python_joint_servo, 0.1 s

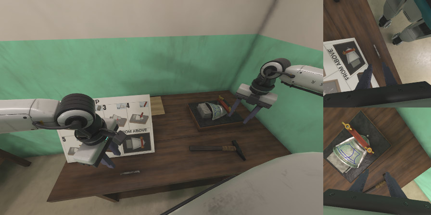R joints 80 96 -83 104 -90 86 71, 337 -532 137, 1 -1 -100, -89 -45 0, 60. L joints 105 26 -109 117 -83 74 -33, 360 77 134, 0 1 -100, -86 51 1, 35. Torso joints 385. Base. Head -22 44. Camera 146 -31 558, 67 -27 -69, -38 -93 0
right.servo_j([1.390, 1.683, -1.451, 1.819, -1.573, 1.501, 1.240])
right.gripper.move(0.060)
left.servo_j([1.833, 0.457, -1.903, 2.043, -1.451, 1.286, -0.581])
left.gripper.move(0.035)
torso.move(0.385)
base.move(0.000, 0.000, 0.000)
head.move(-0.385, 0.768)

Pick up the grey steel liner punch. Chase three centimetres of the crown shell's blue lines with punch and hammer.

right.servo_j([1.338, 1.768, -1.510, 1.967, -1.591, 1.397, 1.611])
left.servo_j([1.765, 0.375, -1.967, 2.053, -1.560, 1.200, -0.287])
torso.move(0.387)
